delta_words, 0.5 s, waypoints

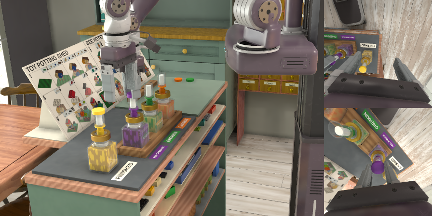R -114 465 1356, 0 100 0, 57 0 -82, 36. L -123 380 1128, -1 100 0, -48 0 -88, 94. Base. Camera 1534, -2 36 93, 100 4 0

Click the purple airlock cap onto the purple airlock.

R left 1 down 4 near 1 tipaway 0 close 12 L right 0 B500500500
